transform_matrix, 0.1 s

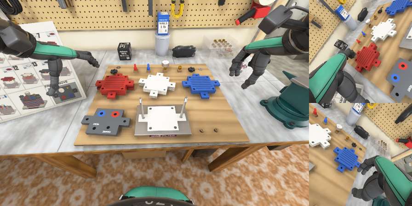R 426 -240 166, 0 0 -100, 100 7 0, 46, tips 15 17 125, 23 77 126, 6 77 125, -10 40 66, -21 39 59. L 414 272 146, 0 1 -100, -90 43 1, 96, tips 15 36 106, 21 -129 107, 4 -130 108, -13 -131 104, -30 -123 86. Base. Head 3 44. Camera 118 4 387, 66 4 -75, 5 -100 0
right matrix: -0.070 0.998 -0.005 0.426 0.998 0.070 0.003 -0.240 0.003 -0.004 -1.000 0.166; gripper: 0.046; thumb: 0.015 0.017 0.125; index: 0.023 0.077 0.126; middle: 0.006 0.077 0.125; ring: -0.010 0.040 0.066; little: -0.021 0.039 0.059
left matrix: -0.427 -0.904 -0.003 0.414 -0.904 0.427 0.008 0.272 -0.006 0.006 -1.000 0.146; gripper: 0.096; thumb: 0.015 0.036 0.106; index: 0.021 -0.129 0.107; middle: 0.004 -0.130 0.108; ring: -0.013 -0.131 0.104; little: -0.030 -0.123 0.086
base: 0.000 0.000 0.000
head: 0.054 0.766

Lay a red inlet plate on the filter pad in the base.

right matrix: -0.070 0.998 -0.005 0.426 0.998 0.070 0.002 -0.239 0.003 -0.004 -1.000 0.166; thumb: 0.015 0.016 0.125; little: -0.021 0.040 0.059
left thumb: 0.015 0.037 0.106; index: 0.021 -0.130 0.107; middle: 0.004 -0.131 0.108; little: -0.031 -0.124 0.084
base: -0.002 0.001 -0.015
head: 0.053 0.764
